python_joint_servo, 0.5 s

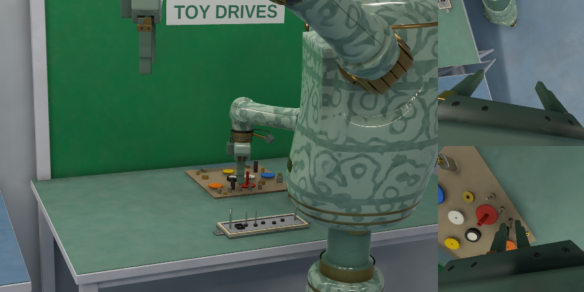R joints -14 28 37 86 67 -108 1, 210 -579 849, 0 0 -100, 1 100 0, 18. L joints 134 42 -113 94 159 -117 86, 444 242 1337, 0 0 -100, 0 100 0, 110. Torso joints 469. Base. Camera 367 1529 1550, -4 -96 -27, -100 3 3
right.servo_j([-0.248, 0.492, 0.643, 1.495, 1.164, -1.883, 0.011])
right.gripper.move(0.018)
left.servo_j([2.336, 0.737, -1.973, 1.634, 2.777, -2.037, 1.495])
left.gripper.move(0.110)
torso.move(0.469)
base.move(0.000, 0.000, 0.000)

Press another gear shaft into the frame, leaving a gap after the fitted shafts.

right.servo_j([-0.247, 0.492, 0.642, 1.493, 1.163, -1.882, 0.010])
right.gripper.move(0.000)
